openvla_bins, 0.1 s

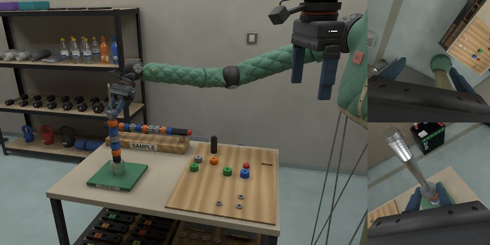R -293 -41 1248, -40 88 -27, -82 -20 54, 37. L 248 -75 604, 2 93 37, -7 -37 93, 110. Base. Camera 1503, -2 -93 -37

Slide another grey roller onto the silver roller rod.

128 128 128 128 128 128 126 128 128 128 128 128 128 255 128 128 128
